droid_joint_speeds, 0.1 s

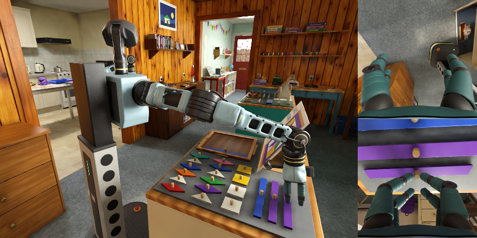R joints 64 99 -90 59 101 -62 -58, 266 -762 42, 5 -16 -99, 95 30 0, 12, tips 19 -15 131, 19 13 131, -19 14 131, -19 -14 131. L joints -37 87 63 110 97 -115 109, 355 449 261, 0 0 -100, 0 -100 0, 112, tips 19 66 131, 19 -66 131, -19 -66 131, -19 66 131. Torso joints 641. Base. Camera -389 -890 504, 64 70 -31, 74 -68 0

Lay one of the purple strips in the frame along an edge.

[0.00, -0.01, 0.00, -0.01, 0.01, 0.00, -0.01, 0.94, 0.000, 0.010, 0.000, 0.000, 0.000, 0.000, 0.000, 0.000, 0.000, 0.000, 0.000, 0.000, 0.00, 0.00, 0.00, 0.00, 0.00, 0.00, 0.01, 0.00, 0.000, 0.000, 0.000, 0.000, 0.000, 0.000, 0.000, 0.000, 0.000, 0.000, 0.000, 0.000, 0.000, 0.000, 0.000, 0.00]
